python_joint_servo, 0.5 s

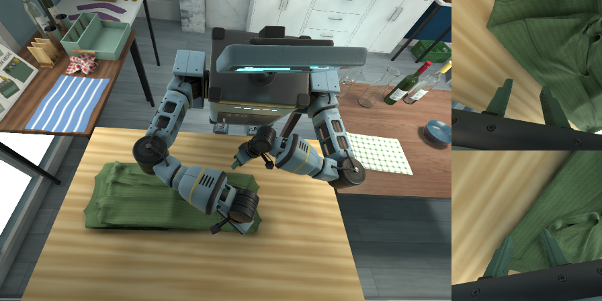R joints 118 18 -90 86 -93 96 -72, 537 -74 128, 1 -11 -99, -64 -76 8, 45. L joints 106 17 -82 131 -102 84 -29, 295 -34 126, -3 -30 -95, 63 -75 22, 44. Torso joints 387. Base. Camera 700 -147 890, -52 7 -85, -1 100 9
right.servo_j([2.060, 0.311, -1.571, 1.504, -1.626, 1.670, -1.252])
right.gripper.move(0.045)
left.servo_j([1.844, 0.293, -1.435, 2.280, -1.781, 1.468, -0.511])
left.gripper.move(0.044)
torso.move(0.387)
base.move(0.000, 0.000, 0.000)

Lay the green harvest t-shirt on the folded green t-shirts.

right.servo_j([2.050, 0.171, -1.615, 1.396, -1.665, 1.711, -0.930])
right.gripper.move(0.039)
left.servo_j([1.690, 0.528, -1.386, 2.399, -1.877, 1.320, -0.360])
left.gripper.move(0.040)
